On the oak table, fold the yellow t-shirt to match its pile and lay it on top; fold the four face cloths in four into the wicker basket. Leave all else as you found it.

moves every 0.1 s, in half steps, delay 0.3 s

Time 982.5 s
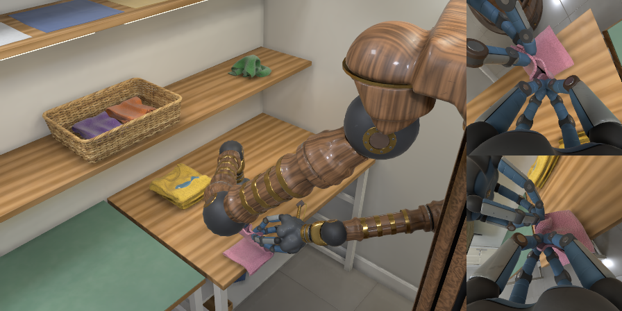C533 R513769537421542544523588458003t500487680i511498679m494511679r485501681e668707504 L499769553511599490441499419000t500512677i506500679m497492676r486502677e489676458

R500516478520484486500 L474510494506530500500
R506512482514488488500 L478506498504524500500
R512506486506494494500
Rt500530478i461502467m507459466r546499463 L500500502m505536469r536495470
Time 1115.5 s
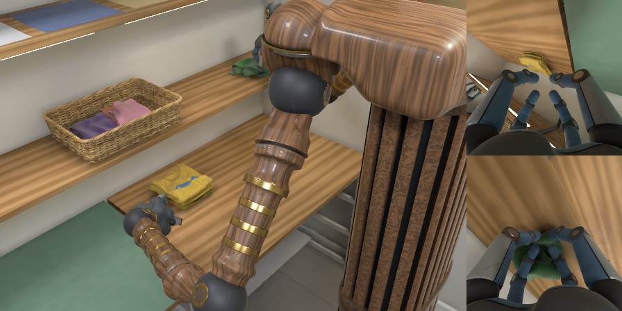C533 R531694726491595528446519418028t500477679i525500679m500525679r473499680e577673622 L432744536505561579479578441038t500529679i529500679m500472679r471500679e487677397

Rt500506500i494500500m500494500r506502500
Rt500506500i494500500m500494500r506501500
Rt500506499i494500499m500494499r507501499
Rt500506499i492500499m500493499r508501499
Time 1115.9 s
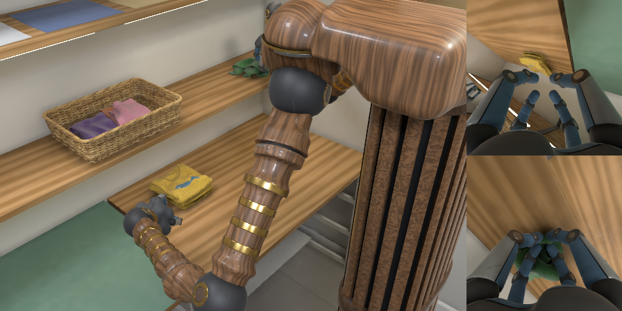C533 R531694726491595528446519418016t500484679i520500679m500520679r480499679e577674622 L432744536505561579479578441038t500529679i529500679m500472679r471500679e487677397

Rt500506499i492501498m500493499r508501498
Rt500506499i491501498m501493499r503500498
Rt500508500i496501498m501496498
Rt500510498i490502495m501491495r510500495
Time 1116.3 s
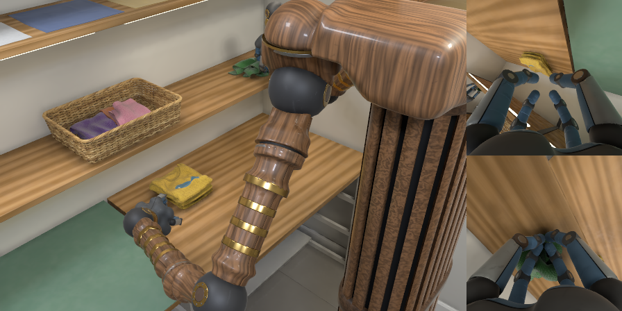C533 R531694726491596528446519418006t500490680i516499681m499515680r484500681e577674621 L432744536505561579479578441038t500529679i529500679m500472679r471500679e487677397

Rt500518488i472502482m502472483r528500484
Rt500527478i457502468m502457468r542499471
Rt500532472i451502459m502450459r547499462
Rt500533474
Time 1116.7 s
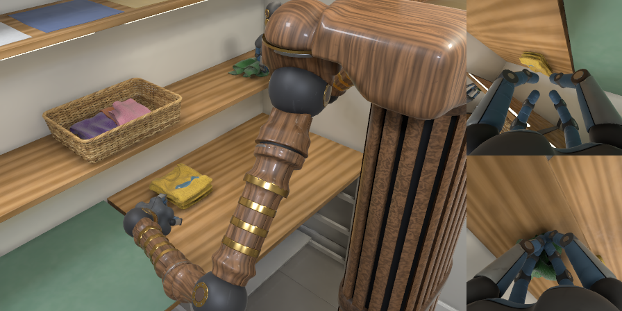C533 R531694726491595528446519418001t500495681i514498681m498515681r485501680e577673622 L432744536505561579479578441038t500529679i529500679m500472679r471500679e487677397

R504504498
Rt500532475
hold
R504504498
hold
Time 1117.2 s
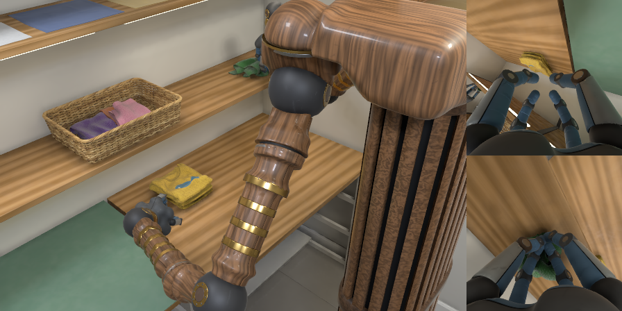C533 R531694726491595528446519418000t500494680i513497680m498513680r488500679e577674621 L432744536505561579479578441038t500529679i529500679m500472679r471500679e487677397

R504506498
hold
hold
R506506500
hold
hold
R506508498
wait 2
R508500496500500500500
R510492494504500502500
R512484492506500504500
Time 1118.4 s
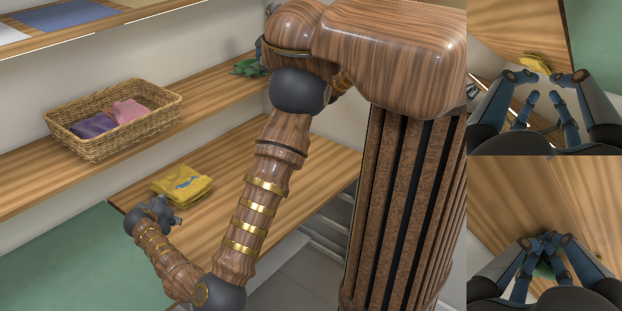C533 R531695726491595529446519418000t500494680i513497680m498513680r488500679e578674621 L432744536505561579479578441038t500529679i529500679m500472679r471500679e487677397

R512476490508500504500
R512472490510500504500
R512472488510500504500
R512470490510500504500
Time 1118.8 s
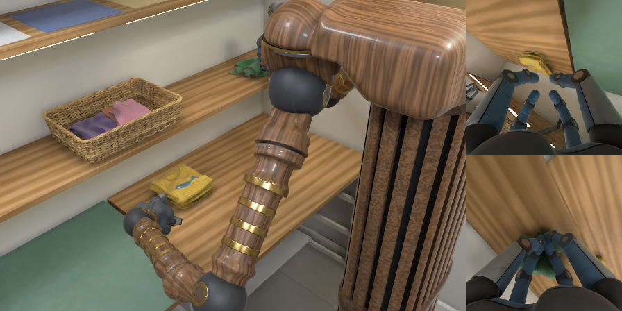C533 R533692725489594532446521419000t500494680i513497680m498513680r489500679e579676620 L432744536505561579479578441038t500529679i529500679m500472679r471500679e487677397

R512472492510500504500
R510478492508500504500
R508482494506500502500
R506490496
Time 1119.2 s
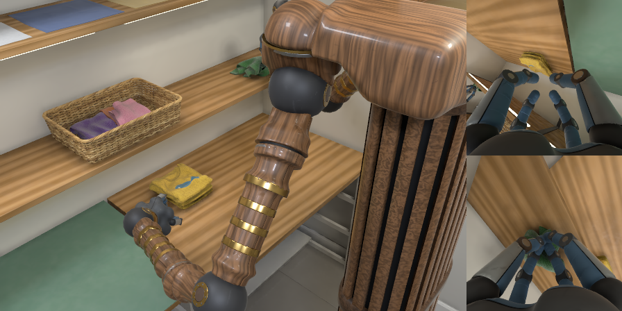C533 R535686723486591539445526420000t500494680i513497680m498513680r489500679e581679617 L432744536505561579479578441038t500529679i529500679m500472679r471500679e487677396

hold
hold
R502498500
hold
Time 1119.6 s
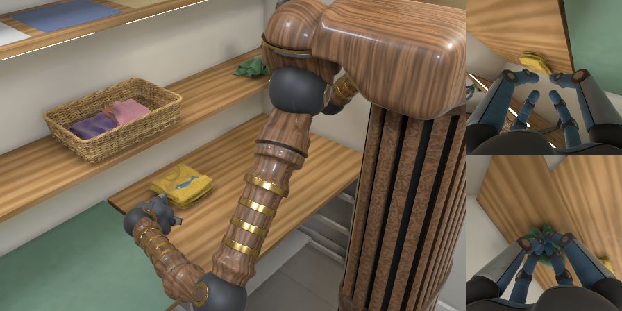C533 R536683722485589543445528421000t500494680i513497680m498513680r489500679e582681615 L432744536505561579479578441038t500529679i529500679m500472679r471500679e487677397

hold
R502498498
hold
R502498498
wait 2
R506492496504500502500
R510484494508500504500
R512482492508500504500e500510486
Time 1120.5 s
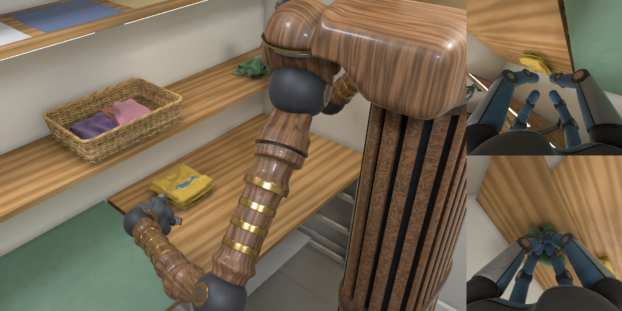C533 R535683722485589542445528421000t500494680i513497680m498513680r489500679e582681615 L432744536505561579479578441038t500529679i529500679m500472679r471500679e487677397

R512480492508500504500
R512478492510500506500
R514478490510500506500
R514478490510500506500
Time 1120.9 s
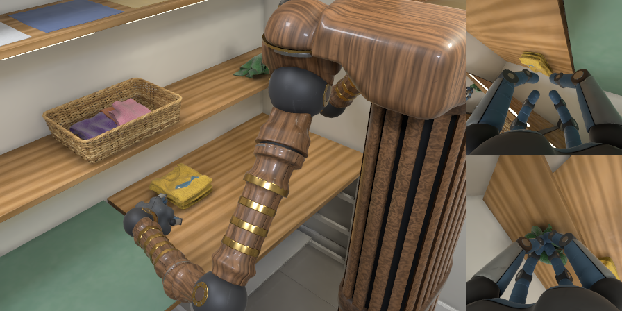C533 R537680721483587547444530423000t500494680i513497680m498513680r489500679e582683613 L432744536505561579479578441038t500529679i529500679m500472679r471500679e487677397

R514476490510502506500
R514474488510502506500
R514474486510500506500
R516474484510500508500
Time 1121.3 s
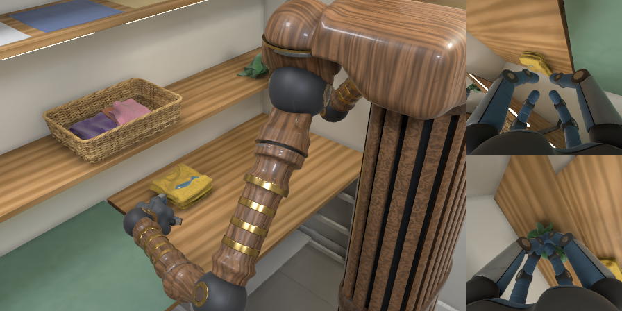C533 R539675719479582553443534425000t500494679i512497680m498513680r489501679e584686610 L432744536505561579479578441038t500529679i529500679m500472679r471500679e487677397

R516476482508500508500
R516476478508500510500
R516474476508500510500
R514476474508500510500
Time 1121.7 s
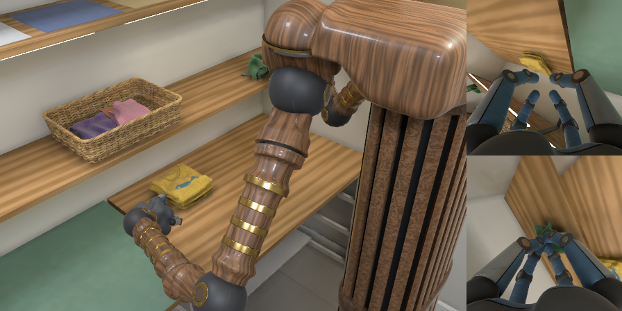C533 R542669716475576560440536428000t500494679i512497680m498513680r489501679e586688607 L432744536505561579479578441038t500529679i529500679m500472679r471500679e487677397

R512478472508500510500
R512482466506498512500
R512484462504498512500
R510486460504498514500
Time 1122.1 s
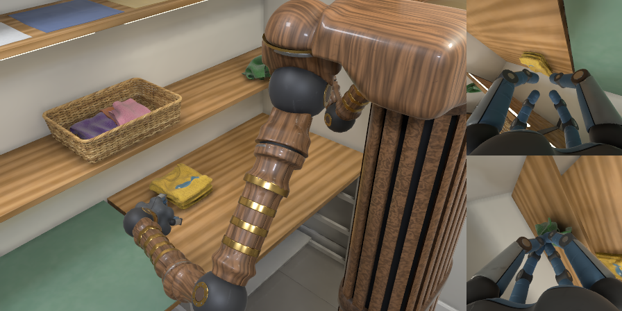C533 R544663711470570564438536431000t500494679i512497680m498513680r489501679e589692602 L432744536505561579479578441038t500529679i529500679m500472679r471500679e487677397

R508488458504498514500
R508492456502498514500
R504494454500498516500
R500496454498500514500
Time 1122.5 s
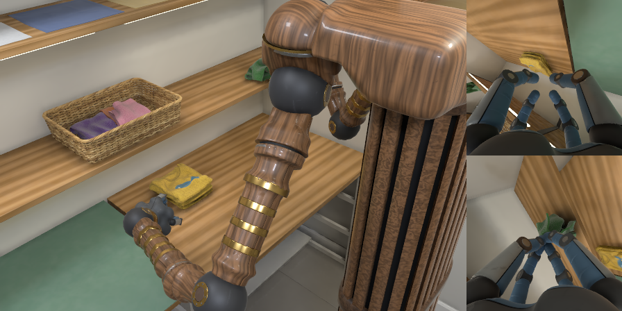C533 R546660703462565566435533431000t500494679i512497680m498513681r490501679e592696596 L432744536505561579479578441038t500529679i529500679m500472679r471500679e487677397

R498498458498500512500
R498498476500498508500
R502500492
hold
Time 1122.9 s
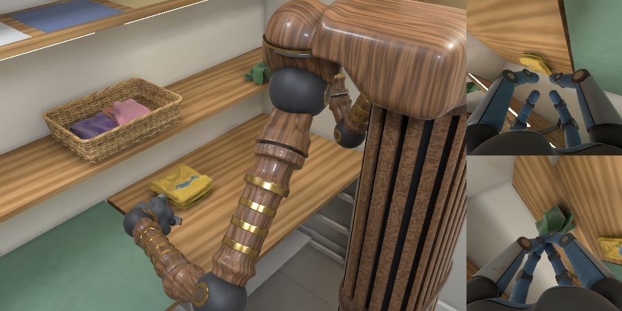C533 R545659693456560566432526431000t500494679i512497680m498513681r490501679e595700588 L432744536505561579479578441038t500529679i529500679m500472679r471500679e487677397

hold
hold
hold
hold
